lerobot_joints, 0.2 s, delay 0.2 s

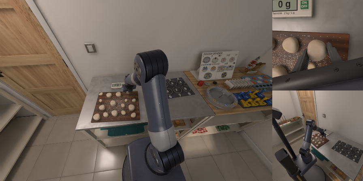R joints -12 41 91 0 25 0, 581 114 79, 38 8 -92, 21 -98 0, 47. Torso joints 543. Base. Head -10 48. Camera 18 140 707, 66 -12 -74, -18 -98 0
{"j1.pos": -12.3, "j2.pos": 41.0, "j3.pos": 91.1, "j4.pos": 0.1, "j5.pos": 24.8, "j6.pos": 0.1, "grip.pos": 43, "t1.pos": 542.7, "forward.pos": 0.0, "left.pos": 0.0, "turn_left.pos": 0.0, "pan.pos": -10.1, "tilt.pos": 48.1}

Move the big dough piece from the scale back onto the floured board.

{"j1.pos": -12.2, "j2.pos": 41.0, "j3.pos": 93.0, "j4.pos": 0.3, "j5.pos": 23.3, "j6.pos": -0.4, "grip.pos": 42, "t1.pos": 542.7, "forward.pos": 0.0, "left.pos": 0.0, "turn_left.pos": 0.0, "pan.pos": -10.1, "tilt.pos": 48.1}
